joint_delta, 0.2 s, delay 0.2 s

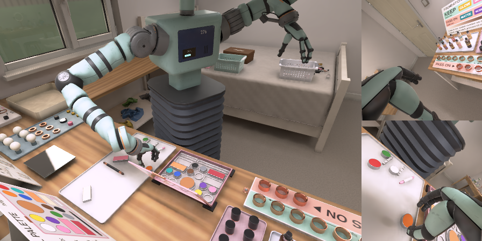R joints -4 74 -27 106 -95 72 63, 241 -353 50, 0 1 -100, -19 98 1, 40, tips 12 13 104, 20 65 105, 5 65 105. L joints 113 79 -88 131 -127 86 -124, 418 176 411, 0 0 -100, -100 0 0, 81, tips 13 10 103, 18 -89 104, 3 -90 105. Torso joints 325. Base. Camera 863 -554 642, -73 43 -53, 53 85 -4

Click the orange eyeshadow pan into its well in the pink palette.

R514483479477486501489501t500500500i500500500m500501500 B500500500
